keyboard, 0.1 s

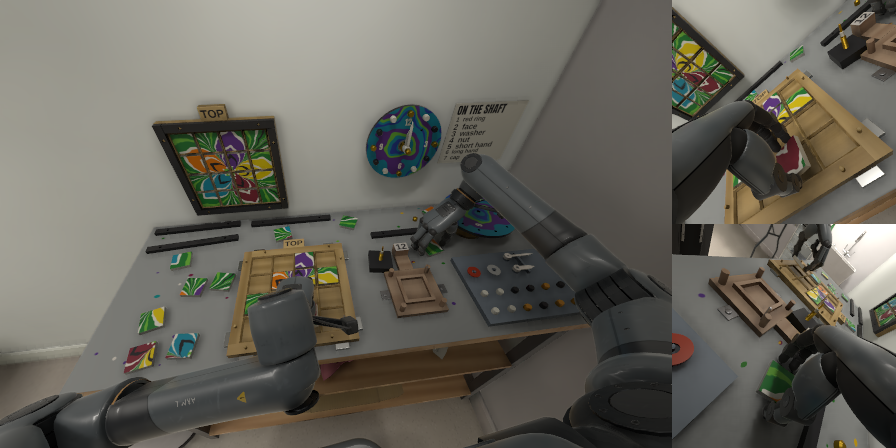R 269 532 470, -1 100 1, -94 0 -34, 59, tips 17 9 124, 27 84 124, 6 84 124, -13 40 67. L -63 495 249, -1 100 0, 11 1 -99, 42, tips 16 -16 124, 26 -76 125, 6 -73 124, -13 -42 57. Base. Camera 548, 0 69 72, 100 0 0

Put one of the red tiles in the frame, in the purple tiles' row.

L> x14
